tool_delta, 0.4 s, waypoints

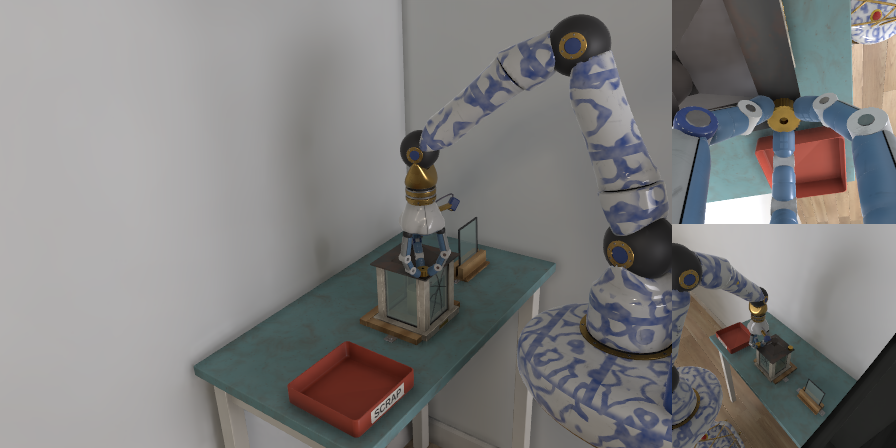R 134 607 1130, 1 100 -1, 12 -1 -99, 18, tips 0 -17 146, 14 8 146, -15 8 146. Base. Camera 773, -3 40 92, 100 7 0

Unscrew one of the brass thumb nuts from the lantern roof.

R500500499500500409501t500498500i501500500m499501500 B500500500
